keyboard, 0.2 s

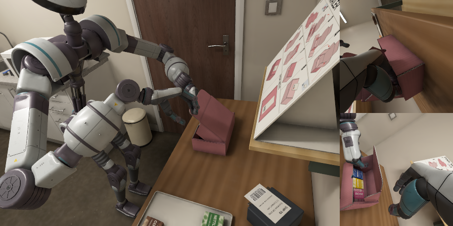R -13 500 674, 50 83 -23, 79 -34 51, 40, tips 22 28 154, 29 88 155, 6 88 155. L 129 655 882, 89 32 -34, 40 -14 91, 0, tips 21 -42 153, 29 -60 154, 7 -57 153. Base. Camera 1576, -9 58 81, 99 16 0

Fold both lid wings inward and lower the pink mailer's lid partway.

R> d9 r12 s3 i6 e5 j1
